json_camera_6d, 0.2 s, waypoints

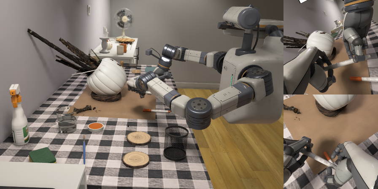R 53 1 1231, -9 96 -27, -46 20 87, 16, tips 17 25 107, 17 69 108, 7 44 71, -10 41 62, -21 40 56. L -12 -2 1200, -4 66 75, 41 69 -59, 0, tips 17 -36 104, 19 -57 110, 6 -45 63, -10 -43 56, -22 -42 51. Camera 507, 3 -94 -33
{"right": {"position": [0.053, 0.001, 1.231], "rotation": [-0.885, -0.199, -0.422, -0.457, 0.197, 0.867], "gripper": 0.016, "thumb": [0.017, 0.025, 0.107], "index": [0.017, 0.069, 0.108], "middle": [0.007, 0.044, 0.071], "ring": [-0.010, 0.041, 0.062], "little": [-0.021, 0.040, 0.056]}, "left": {"position": [-0.012, -0.002, 1.200], "rotation": [0.911, -0.285, 0.299, 0.411, 0.692, -0.594], "gripper": 0.000, "thumb": [0.017, -0.036, 0.104], "index": [0.019, -0.057, 0.110], "middle": [0.006, -0.045, 0.063], "ring": [-0.010, -0.043, 0.056], "little": [-0.022, -0.042, 0.051]}}

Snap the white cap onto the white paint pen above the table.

{"right": {"position": [0.053, 0.001, 1.232], "rotation": [-0.885, -0.199, -0.421, -0.457, 0.197, 0.867], "gripper": 0.015, "thumb": [0.017, 0.026, 0.107], "index": [0.017, 0.069, 0.108], "middle": [0.007, 0.044, 0.073], "ring": [-0.010, 0.041, 0.064], "little": [-0.022, 0.041, 0.057]}, "left": {"position": [-0.012, -0.002, 1.200], "rotation": [0.911, -0.285, 0.299, 0.411, 0.692, -0.594], "gripper": 0.000, "thumb": [0.016, -0.036, 0.103], "index": [0.020, -0.047, 0.102], "middle": [0.006, -0.046, 0.062], "ring": [-0.010, -0.044, 0.055], "little": [-0.022, -0.042, 0.051]}}
